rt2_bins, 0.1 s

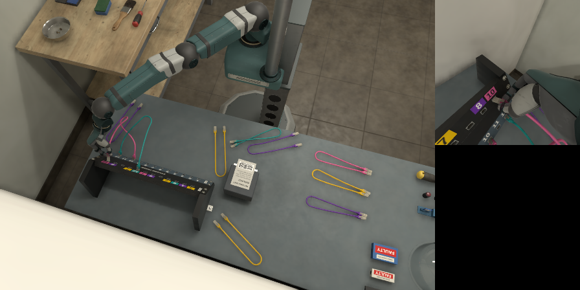R 476 682 984, -37 30 -88, 92 24 -30, 2, tips 15 35 124, 16 58 126, 6 45 63. Base. Camera -131 929 2090, 16 -34 -93, -95 -31 -5

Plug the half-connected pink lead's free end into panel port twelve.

0 128 129 128 128 128 128 254 128 128 128 128 128 128 128 128 128 128 128 128
